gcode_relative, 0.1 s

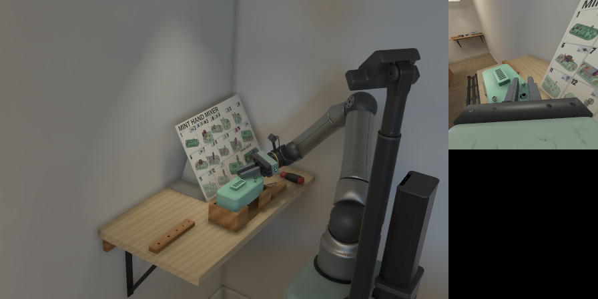R 500 -161 130, 49 85 -21, 87 -50 -2, 19. Base. Camera -376 1331 1080, 48 -75 -44, -83 -55 4

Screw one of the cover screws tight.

G91 G1 X0.1 Y-0.1 Z8.2 A-1.7 B-1.0 C0.5 S18.8
